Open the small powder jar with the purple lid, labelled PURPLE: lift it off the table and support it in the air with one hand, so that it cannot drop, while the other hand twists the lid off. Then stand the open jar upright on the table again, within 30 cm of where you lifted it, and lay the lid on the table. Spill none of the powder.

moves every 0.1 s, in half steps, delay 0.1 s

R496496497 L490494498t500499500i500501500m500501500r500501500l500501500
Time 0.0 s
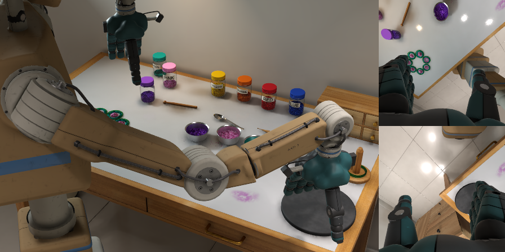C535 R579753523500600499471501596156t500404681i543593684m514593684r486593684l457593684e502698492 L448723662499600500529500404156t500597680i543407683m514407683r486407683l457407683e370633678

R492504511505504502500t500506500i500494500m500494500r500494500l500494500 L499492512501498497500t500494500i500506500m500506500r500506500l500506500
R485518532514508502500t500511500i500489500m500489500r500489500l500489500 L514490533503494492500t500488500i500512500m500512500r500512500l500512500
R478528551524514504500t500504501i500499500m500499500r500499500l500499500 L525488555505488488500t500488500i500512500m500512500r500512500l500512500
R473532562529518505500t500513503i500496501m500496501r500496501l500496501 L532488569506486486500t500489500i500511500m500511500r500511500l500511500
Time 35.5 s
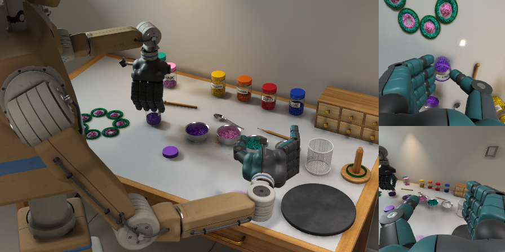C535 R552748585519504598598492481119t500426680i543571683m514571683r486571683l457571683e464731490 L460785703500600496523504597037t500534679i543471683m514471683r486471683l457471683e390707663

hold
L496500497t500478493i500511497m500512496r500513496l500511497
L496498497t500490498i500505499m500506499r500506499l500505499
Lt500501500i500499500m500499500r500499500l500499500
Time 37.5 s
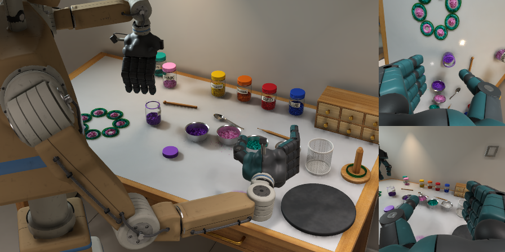C535 R552748586519504598598492481119t500426680i543571683m514571683r486571683l457571683e464731490 L456757697500600496523503597089t500559681i543444684m514444684r486444684l457444684e377691672

hold
hold
L499494498
hold
hold
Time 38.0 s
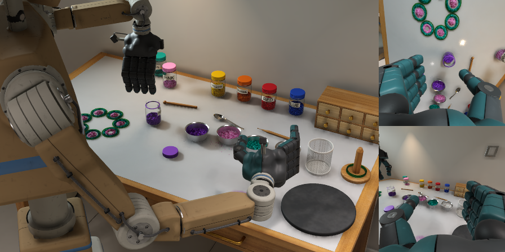C535 R552748586519504598598492481119t500426680i543571683m514571683r486571683l457571683e464731490 L456757697500600496523504597089t500559681i543444684m514444684r486444684l457444684e377690672

hold
hold
hold
hold
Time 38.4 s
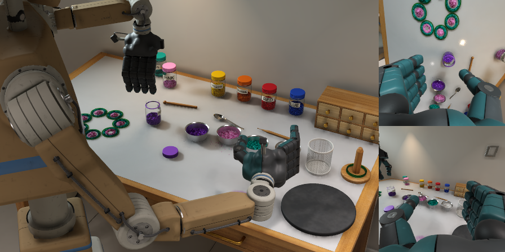C535 R552748586519504598598493481119t500426680i543571683m514571683r486571683l457571683e464731490 L456757697500600496523504597089t500559681i543444684m514444684r486444684l457444684e377690672

hold
hold
hold
hold
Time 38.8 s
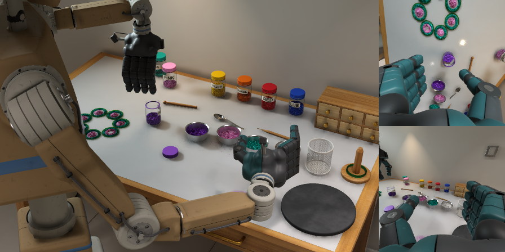C535 R552748586519504598598492481119t500426680i543571683m514571683r486571683l457571683e464731490 L456757697500600496523504597089t500559681i543444684m514444684r486444684l457444684e377690672

done
